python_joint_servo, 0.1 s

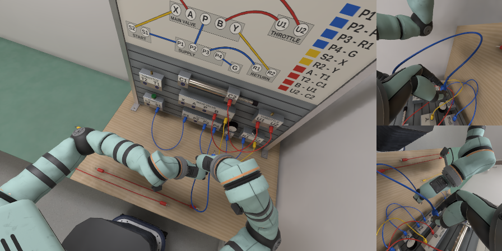R joints 72 53 -3 122 150 -155 26, 462 -221 312, 57 -28 -77, 0 94 -34, 2, tips 12 30 104, 13 52 105, 6 38 54. L joints 90 14 -54 101 68 -85 24, 461 -196 206, 57 -8 -81, 0 100 -10, 2, tips 13 -29 105, 13 -51 106, 6 -37 54. Torso joints 183. Base. Camera 257 -158 809, 50 8 -86, 33 -94 11
right.servo_j([1.255, 0.919, -0.049, 2.126, 2.619, -2.709, 0.458])
right.gripper.move(0.002)
right.move_thumb(0.012, 0.030, 0.104)
right.move_index(0.013, 0.052, 0.105)
right.move_middle(0.006, 0.038, 0.054)
left.servo_j([1.574, 0.236, -0.938, 1.760, 1.187, -1.484, 0.414])
left.gripper.move(0.002)
left.move_thumb(0.013, -0.029, 0.105)
left.move_index(0.013, -0.051, 0.106)
left.move_middle(0.006, -0.037, 0.054)
torso.move(0.183)
base.move(0.000, 0.000, 0.000)

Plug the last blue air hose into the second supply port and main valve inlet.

right.servo_j([1.276, 0.914, -0.072, 2.127, 2.613, -2.705, 0.472])
right.gripper.move(0.000)
right.move_thumb(0.013, 0.036, 0.102)
right.move_index(0.014, 0.046, 0.103)
left.servo_j([1.565, 0.254, -0.933, 1.784, 1.190, -1.487, 0.418])
left.gripper.move(0.000)
left.move_thumb(0.013, -0.037, 0.102)
left.move_index(0.014, -0.043, 0.104)
base.move(0.002, -0.035, 0.000)
